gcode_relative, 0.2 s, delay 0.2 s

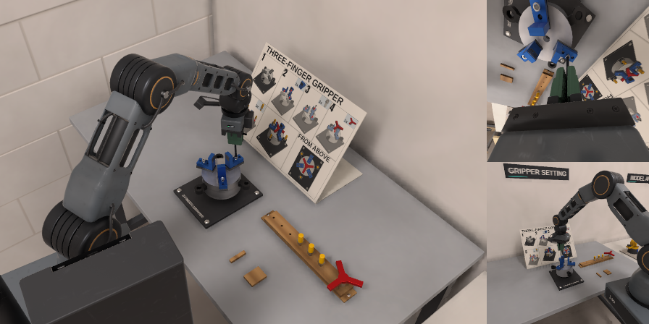R 283 -462 184, 0 0 -100, 75 -66 0, 4. Base. Camera -637 24 1162, 61 -34 -72, -49 -87 -1

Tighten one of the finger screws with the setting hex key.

G91 G1 X-0.1 Y-0.1 Z0.1 A0.0 B0.0 C0.0 S0.0
